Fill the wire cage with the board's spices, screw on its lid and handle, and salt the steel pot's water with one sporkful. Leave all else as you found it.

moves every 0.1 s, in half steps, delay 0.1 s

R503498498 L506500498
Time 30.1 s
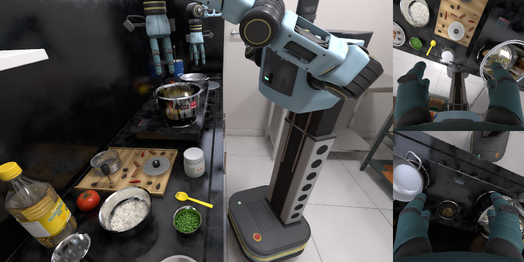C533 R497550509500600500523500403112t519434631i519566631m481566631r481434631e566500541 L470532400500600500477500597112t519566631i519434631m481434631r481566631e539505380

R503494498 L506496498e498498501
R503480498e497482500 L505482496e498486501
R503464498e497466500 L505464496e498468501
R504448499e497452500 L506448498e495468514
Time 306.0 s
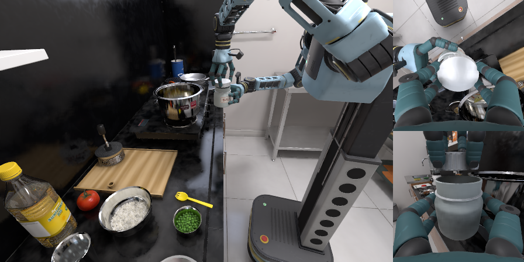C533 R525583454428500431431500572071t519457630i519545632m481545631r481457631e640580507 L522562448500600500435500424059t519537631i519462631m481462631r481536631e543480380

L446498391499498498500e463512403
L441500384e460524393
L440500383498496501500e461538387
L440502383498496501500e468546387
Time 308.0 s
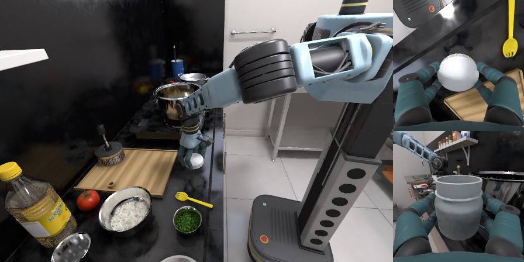C533 R525583454428500431431500572071t519457630i519545632m481545631r481457631e640580507 L489620385501600499439500421059t519537631i519462631m481462631r481537631e527524332

L504548502
L503532500t500479496i500534491m500534491r500468491
L503516500t500493500i500512499m500512499r500489499
Lt500501500i500499500m500499500r500501500
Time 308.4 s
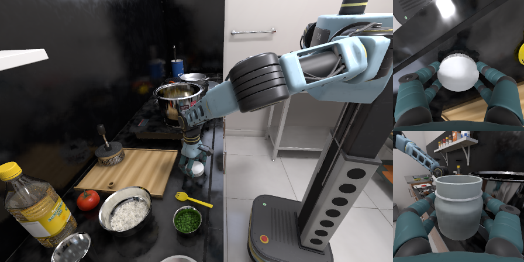C533 R525583454428500431431500572071t519457630i519545632m481545631r481457631e641580507 L489629385500600500439500421059t519537631i519462631m481462631r481537631e526529335

Lt499503500i500497500m500497500r500503500
Lt500505500i500495500m500495500r500504500
Lt499513500i500488500m500487500r500513500
Li500488500r500513500
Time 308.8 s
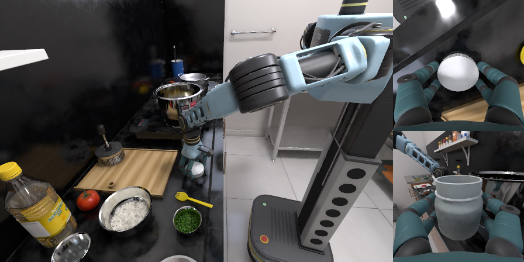C533 R525583454428500431431500572071t519457630i519545632m481545631r481457631e641580507 L489630385500600500439500421068t519542631i519457631m481458631r481541631e526530336

Lt500507500i500493500m500493500r500508500
Lt500501500i500499500m500499500
hold
hold
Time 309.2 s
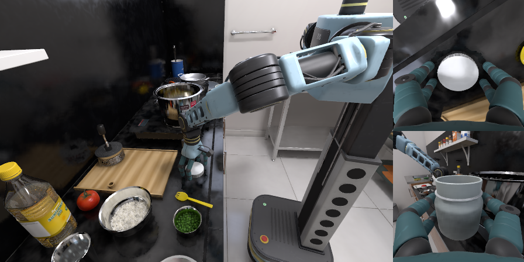C533 R525583454428500431431500572071t519457630i519545632m481545631r481457631e641580507 L489630385500600500439500421085t519551631i519449631m481449631r481550631e526530335

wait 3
L503500500
hold
hold
L501498502
hold
hold
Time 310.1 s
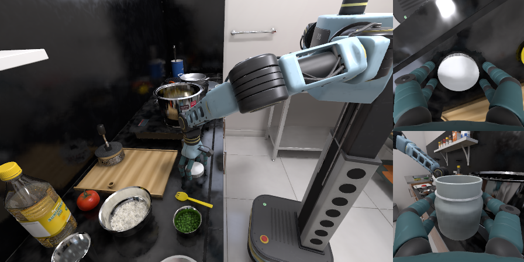C533 R525583454428500431431500572071t519457630i519545632m481545631r481457631e640580507 L489630386500600500439500421085t519550631i519450631m481450632r481550631e526530336

hold
hold
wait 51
L504474495
L506450491
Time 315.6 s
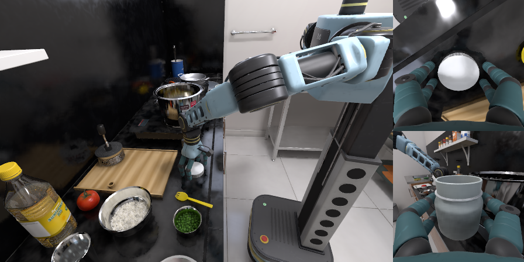C533 R525583454428500431431500572071t519457630i519545632m481545631r481457631e641580507 L489630386500600500439500421085t519550631i519450631m481450632r481550631e526530336

L506438481
L508444474
L507464480
hold
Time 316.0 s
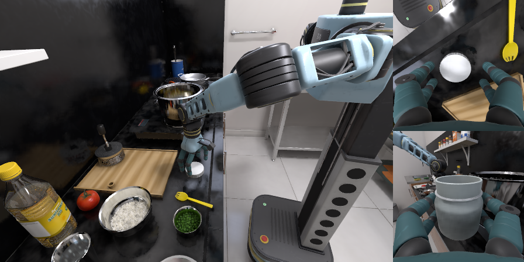C533 R525583454428500431431500572071t519457630i519545632m481545631r481457631e641580507 L490620382500600500439500421084t519550631i519450631m481450632r481550631e528525330

hold
hold
hold
hold
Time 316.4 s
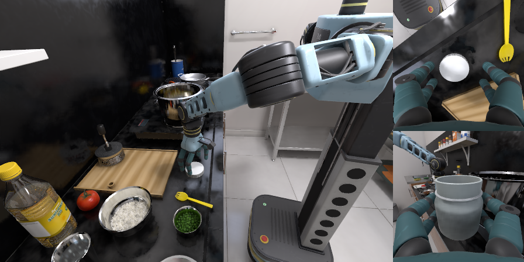C533 R525583454428500431431500572071t519457630i519545632m481545631r481457631e640580507 L490619382500600500439500421084t519550631i519450631m481450632r481550631e529524328

hold
hold
hold
Lt500501500i500499500m500499500r500501500
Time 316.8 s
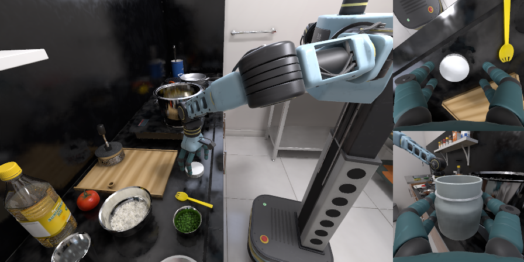C533 R525583454428500431431500572071t519457630i519545632m481545631r481457631e640580507 L490619382500600500439500421084t519550631i519450631m481450632r481550631e529524329

Lt500506501i500494501m500494501r500506501
Lt500512501i500488500m500488500r500512500
Lt500512501i500486500m500486500r500514500
Lt500510499
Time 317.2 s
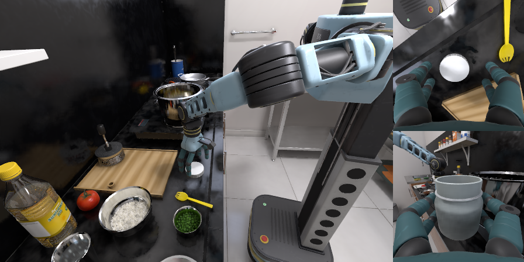C533 R525583454428500431431500572071t519457630i519545632m481545631r481457631e640580507 L490619382500600500439500421101t519559632i519442632m481442632r481558632e529524329

Lt500505499m500494499
hold
hold
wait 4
L506496481500496500500t500489500i500511500m500511500r500489500
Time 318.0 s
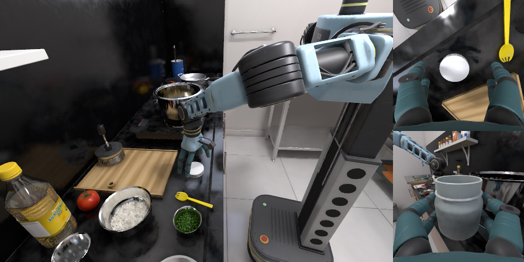C533 R525583454428500431431500572071t519457630i519545632m481545631r481457631e640580507 L490619382500600500439500421112t519566631i519434631m481434631r481566631e529524329

L510492463500492500500t500488500i500512500m500512500r500488500
L515488436500486500500t500489500m500512500e531502444
L518486417500482500500t500489499i500510499m500511499r500491499
L520484403500480500500t500489498i500510499m500511499r500490499
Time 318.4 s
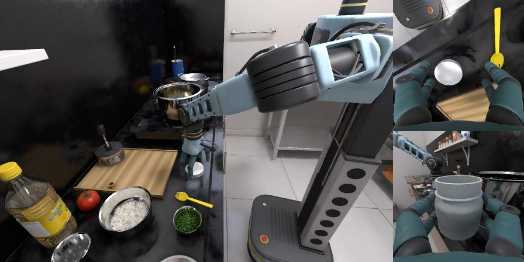C533 R525583454428500431431500572071t519457630i519545632m481545631r481457631e640580507 L492617374500600500444500417092t519554631i519445632m481446631r481555632e531524323

L519484398500478500500t500488493i500511497m500511495r500490498
L521484402500478500500t500485485i500511490m500513488r500489491
L520486410499480498500t500484483i500515484m500517482r500486485
L516490428499484498500t500488486i500515483m500514484r500484483
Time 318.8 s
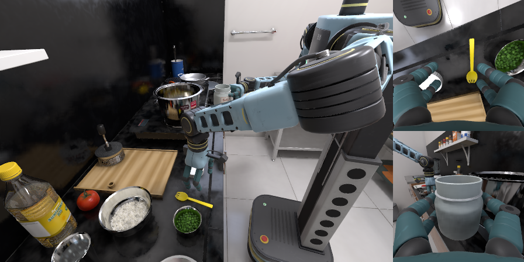C533 R525583453428500431431500572071t519457630i519545632m481545631r481457631e640580507 L495615356500600501456500410061t519536621i519459626m481461625r481542627e542524309

L511494447499488498500t500491491i500512487m500511488r500487486
L507496470t500492496i500509491m500509493r500490490
L504500489498498501500t500497498i500509495m500508496r500492494
L503514498t500496499i500507497m500503498r500493497
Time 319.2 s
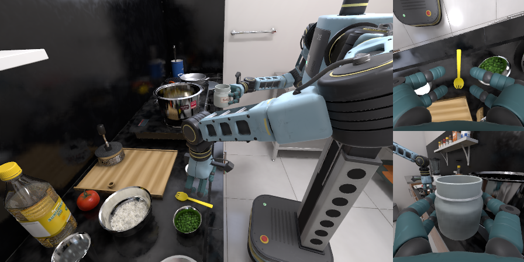C533 R525583453428500431431500572071t519457630i519545632m481545631r481457631e640580507 L497614347501600500462501408033t519523610i519474611m481475610r481526611e549525303

L503534500i500503499m500504500r500497499
L503552500t500499499i500501499m500501499r500499499
L501562502t500497499i500504498m500505498r500496498
L503558500t500500501i500501500m500501500r500499500
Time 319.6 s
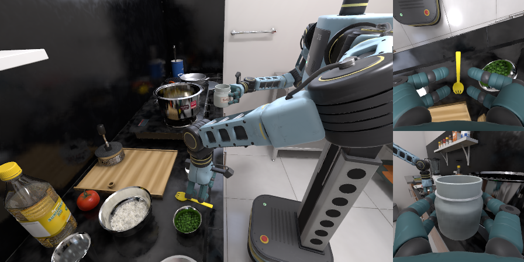C533 R525583453428500431431500572071t519457630i519545632m481545631r481457631e640580507 L497621346500600500462500408026t519521609i519478609m481479609r481522609e548526304

L503546500t500498499i500504498m500504498r500496498
L503526500t500500501i500500501m500499501r500500501
hold
hold
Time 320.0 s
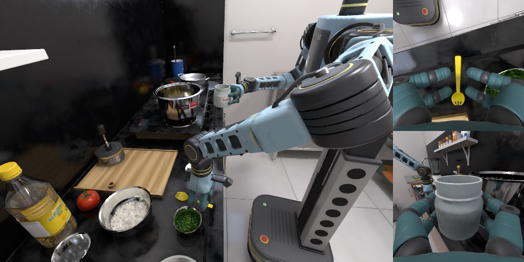C533 R525583453428500431431500572071t519457630i519545632m481545631r481457631e640580507 L497629346500600500462500408023t519520609i519481608m481481608r481519608e544528307

hold
hold
hold
hold
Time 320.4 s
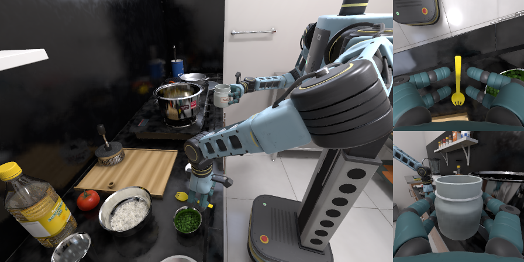C533 R525583453428500431431500572071t519457630i519545632m481545631r481457631e640580507 L497629346500600500462500408023t519520609i519480609m481480609r481520609e544528307

hold
hold
hold
hold
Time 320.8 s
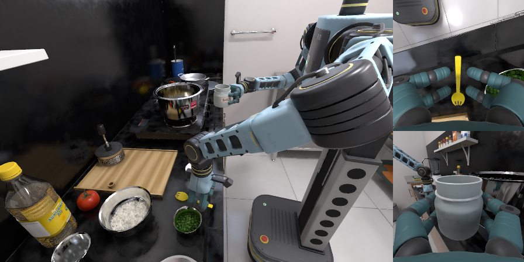C533 R525583453428500431431500572071t519457630i519545632m481545631r481457631e640580507 L497629346500600500462500408024t519520609i519480609m481480609r481520609e544528307

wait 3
L502516503500498500500t500499500i500501500m500501500r500499500
L502534503
L502542503500498500500
L503536500
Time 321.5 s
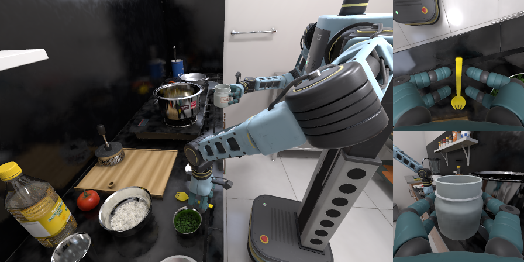C533 R525582453428500431431500572071t519457630i519545632m481545631r481457631e640580507 L497632347500600500462500407022t519519609i519481609m481480609r481519609e543529308

L503528498
Lt500495500i500505500m500505500r500495501
Lr500495500
Lt500495500i500505500m500505500r500495500
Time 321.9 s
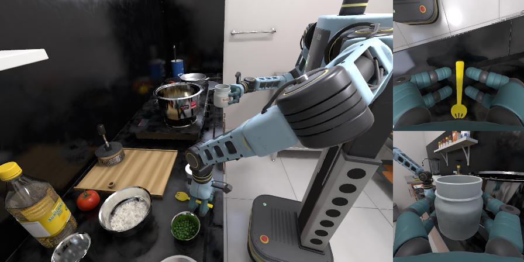C533 R525583454428500431431500572071t519457630i519545632m481545631r481457631e640580507 L497636347500600499463499407017t519517609i519483609m481483609r481518609e541531311

Lt500495500i500505500m500505500r500495500
Lt500495500i500505500m500505500r500495500
Lt500495500i500505500m500505500r500495500
Lt500495500i500505500m500505500r500495500
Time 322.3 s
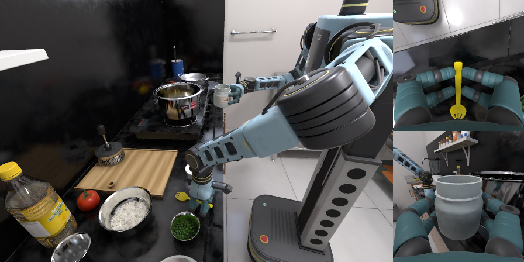C533 R525583454428500431431500572071t519457630i519545632m481545631r481457631e640580507 L497636347500600500463500407006t519511609i519489609m481488609r481512609e542531310

Lt500499500i500501500m500500501r500499500
Lt500499498i500502498m500502498r500498498
Lt500498497i500504496m500503496r500497497
Lt500498498i500504497m500504497
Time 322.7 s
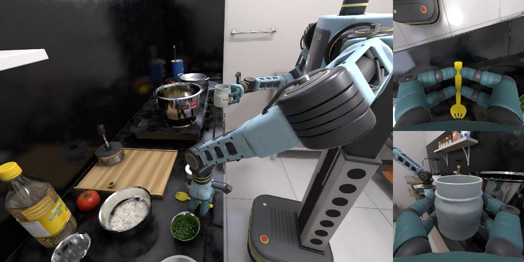C533 R525583453428500431431500572071t519457630i519545632m481545631r481457631e640580507 L497636347500600500463500407003t519509609i519490609m481490609r481510609e542531310

L502488499m500503498
L503478500m500501500
L501468502t500498499m500501500r500499500
L503468500t500497498i500504497m500502499r500498499
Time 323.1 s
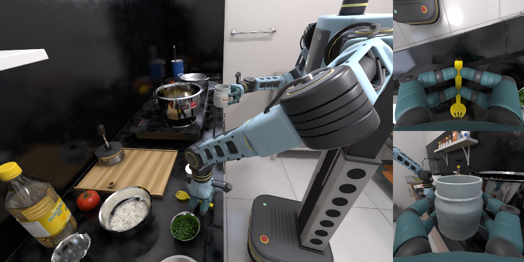C533 R525583453428500431431500572071t519457630i519545632m481545631r481457631e640580507 L497634347500600500463500407002t519509608i519491608m481491607r481509607e542530310

L503476500i500505497m500503499
hold
Lt500496498
hold
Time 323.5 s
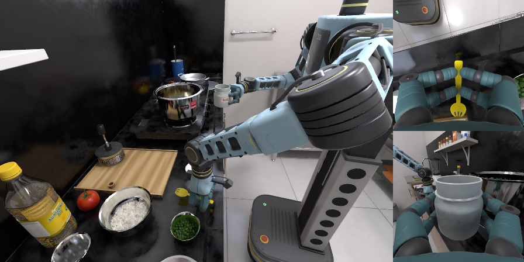C533 R525583453428500431431500572071t519457630i519545632m481545631r481457631e640580507 L497631347500600500463500407002t519509608i519491608m481492608r481509607e544529308

hold
hold
hold
hold
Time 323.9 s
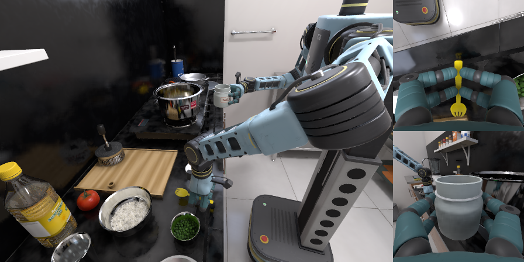C533 R525583453428500431431500572071t519457630i519545632m481545631r481457631e640580507 L497631347500600500463500407002t519509608i519491608m481492608r481509607e544529308

L501494502t500496497i500506496m500504498r500497499
L501488502t500495496i500508495m500505497r500495498
L503484500i500508494
L503486500r500495497
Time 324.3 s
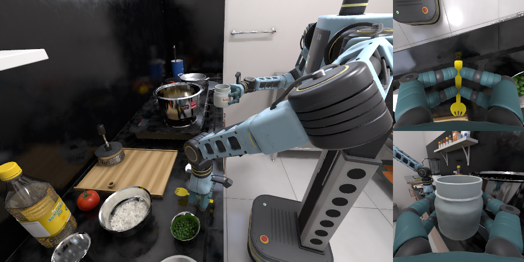C533 R525583453428500431431500572071t519457630i519545632m481545631r481457631e640580507 L497629347500600500463500407002t519509608i519491608m481492608r481508608e544529308

Lm500506496
hold
hold
hold
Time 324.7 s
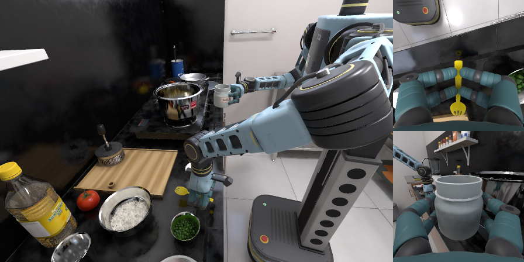C533 R525583453428500431431500572071t519457630i519545632m481545631r481457631e640580507 L497628347500600500463500407002t519509608i519491608m481491609r481508608e545528307

hold
hold
hold
hold
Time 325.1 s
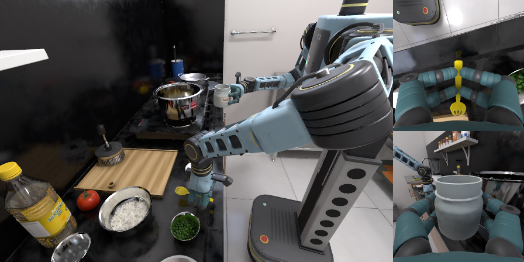C533 R525583453428500431431500572071t519457630i519545632m481545631r481457631e640580507 L497628347500600500463500407002t519509608i519491608m481492609r481508608e545529307

L502498499
hold
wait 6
R502498499505500506500 L503474500
R503498498511500512500 L504446502
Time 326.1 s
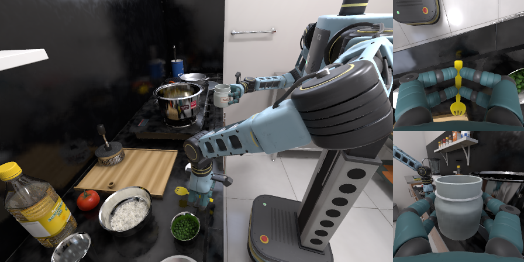C533 R525583453428500431431500572071t519457630i519545632m481545631r481457631e640580507 L497628347500600500463500407002t519509608i519491608m481492609r481508608e545528307

R503498498518500517500 L505414504
R504498499523500520500e499500498 L508392507
R503498500526500525500 L512380513499502498500
R502498503529500526500 L519376518498504497500
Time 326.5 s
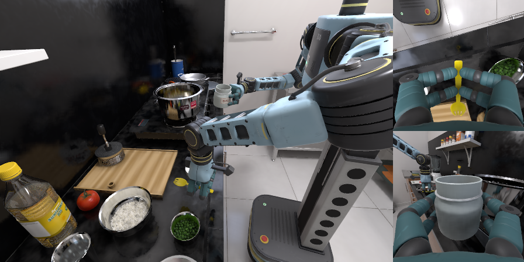C533 R525583453428500431432487572071t519457630i519545632m481545631r481457631e641581505 L497615347500600500463500407002t519509608i519491608m481492609r481508608e550526303

R502498503529500526500 L527376530496506495500t500494495r500496498
R502498503528500527500 L535380541495506494500
R502498503528500527500 L547390553495508494500
R503498500529500528500 L557400563496510491500
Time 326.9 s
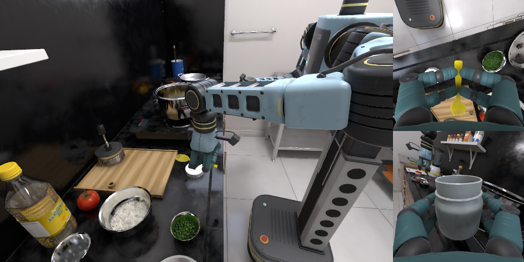C533 R525583453428500431436463567071t519457630i519545632m481545631r481457631e641582504 L501593352501600498460499408002t519509608i519491608m481492609r481508608e554523300

R503498500530500527500 L568414574494512489500e469470526
R504498502528500527500 L574426582493514488500
R502500503528500527500 L579442589492514489500
R502500503528500527500 L584454592493516488500
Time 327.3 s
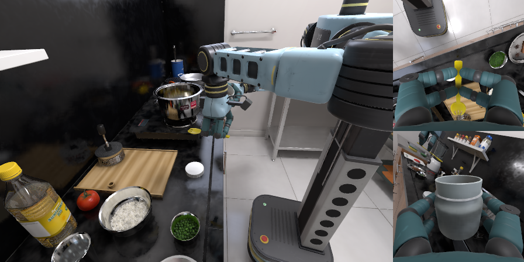C533 R525582453428500431444440558071t519457630i519544632m481545631r481457631e641583502 L512576365506600495454498411002t519509608i519491608m481492609r481508608e550518303

R501498502528500527500 L589466596493516488500
R503498500525500524500 L590476597492516486500e437462579
R503498500522500519500 L591482599492516486500e437462592
R503498500515500514500 L590484600493516488500e442460603
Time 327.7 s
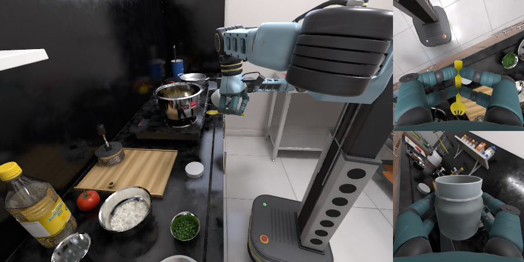C533 R525583453428500431456423546071t519457630i519544632m481545631r481457631e641584499 L527569382512599488445497416002t519509608i519491608m481492609r481508608e539512314

R503498500509500508500 L591486599493516488500
L591486599493516488500
L591486599494516485500
L587486600494516485500
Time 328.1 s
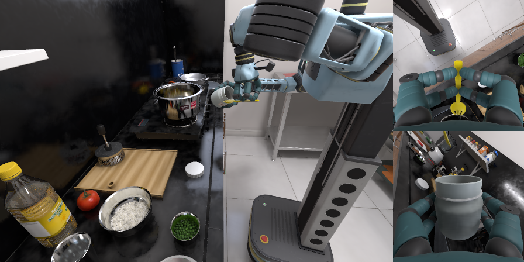C533 R525583454428500431461417540071t519457630i519544632m481545631r481457631e641584499 L543567400517597481437496423002t519509608i519491608m481492609r481508608e529505334

L567488600490514483500
L542492596486510481500
L507500582484506479500
L479508566486502481500
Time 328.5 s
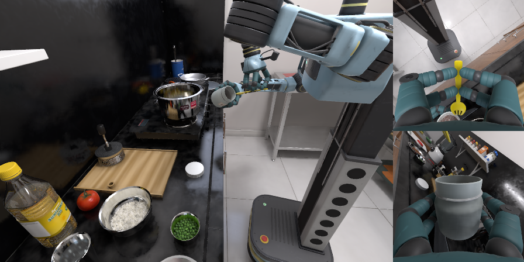C533 R525583454428500431461417541071t519457630i519544632m481545631r481457631e642584499 L555564418524593472430497429002t519509608i519491608m481492609r481508608e525503359

L466520548489500486500
L466528538494500492500
L468532531496500495500
L473530528
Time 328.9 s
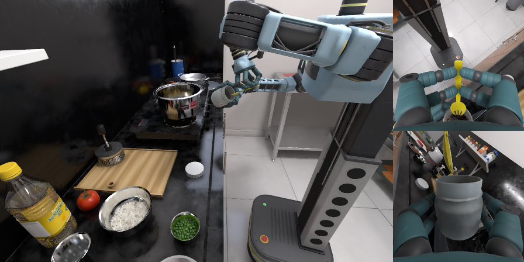C533 R525583454428500431461417541071t519457630i519544632m481545631r481457631e642584499 L550567428533588465429498430002t519509608i519491608m481492609r481508608e525508372

L478526524499500498500
L481522522499500498500
L483520518
L485518516499500498500
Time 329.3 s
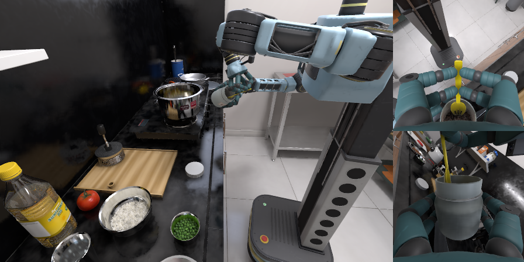C533 R525583454428500431461417541071t519457630i519544632m481545631r481457631e642584499 L545572433535586463429499430002t519509608i519491608m481492609r481508608e526512378

L484518515
L484516515
L484516515501500502500
L487514512505500506500
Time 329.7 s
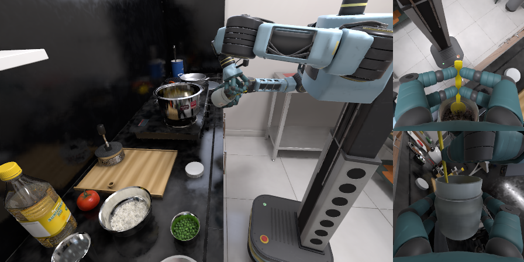C533 R525583454428500431461417541071t519457630i519544632m481545631r481457631e642584499 L541575436536585462429499430002t519509608i519491608m481492609r481508608e527515382

L492510509514500515500
L495504504524500522500
L498498501529500526500
L500496497526500525500
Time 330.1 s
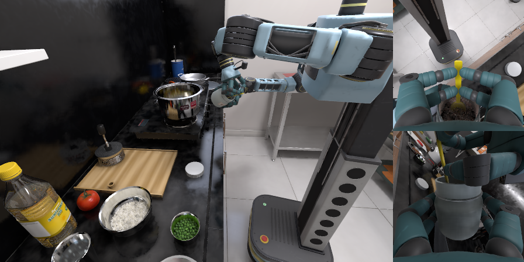C533 R525583454428500431461417541071t519457630i519544632m481545631r481457631e642584499 L539578439529590468429498430002t519509608i519491608m481492609r481508608e527514381

L507492492520500520500
R502498499 L513490488514500512500
L517486482509500506500
L522486479505500504500
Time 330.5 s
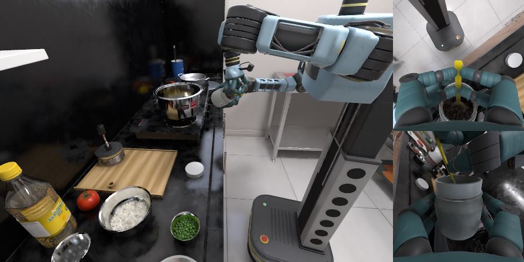C533 R525583454428500431461417541071t519457630i519544632m481545631r481457631e642584499 L539577438516597481429498430002t519509608i519491608m481492609r481508608e526509374

L522484476504500505500
L522486476504500505500
L524486475505500504500
L527484472505500504500
